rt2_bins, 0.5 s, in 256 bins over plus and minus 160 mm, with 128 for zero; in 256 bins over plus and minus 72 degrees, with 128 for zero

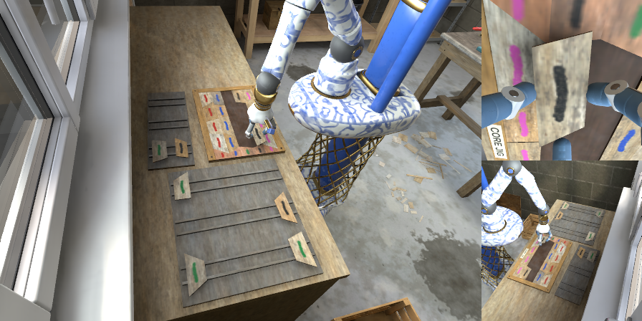R 376 78 44, -5 -20 -98, 92 -39 4, 55, tips 0 -32 146, 27 16 146, -37 22 147. Base. Camera 703 814 781, -23 -61 -76, -96 25 10

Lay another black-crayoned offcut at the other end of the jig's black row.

0 127 120 125 126 126 120 160 128 128 128 128 128 128 128 128 128 128 128 128
